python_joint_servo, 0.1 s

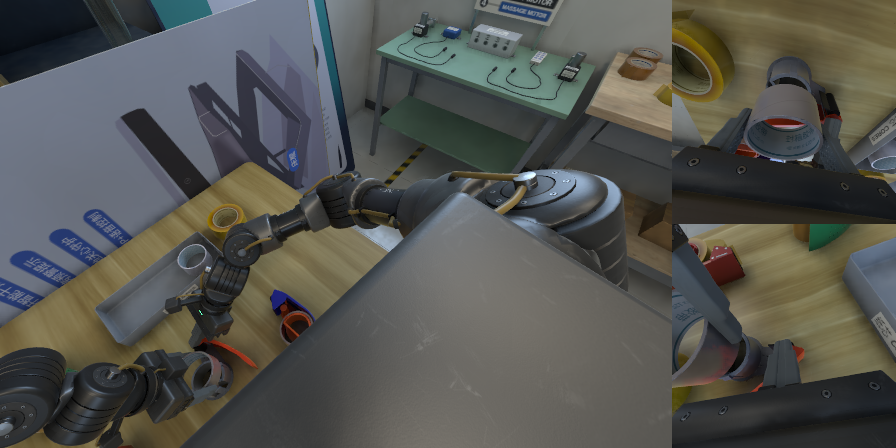R joints 50 13 -85 86 -39 -14 -131, 434 96 73, 1 69 -73, 100 -1 1, 0. L joints 65 34 -99 125 -60 -30 83, 348 115 117, 3 -34 -94, 100 8 1, 81. Torso joints 812. Base. Camera 99 -51 757, 42 -39 -82, -69 -73 0
right.servo_j([0.875, 0.235, -1.487, 1.502, -0.689, -0.251, -2.294])
right.gripper.move(0.000)
left.servo_j([1.140, 0.593, -1.727, 2.177, -1.045, -0.519, 1.457])
left.gripper.move(0.081)
torso.move(0.812)
base.move(0.000, 0.000, 0.000)

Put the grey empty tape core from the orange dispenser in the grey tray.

right.servo_j([0.878, 0.230, -1.493, 1.496, -0.705, -0.261, -2.282])
left.servo_j([1.150, 0.595, -1.722, 2.175, -1.050, -0.505, 1.458])
left.gripper.move(0.078)
torso.move(0.811)
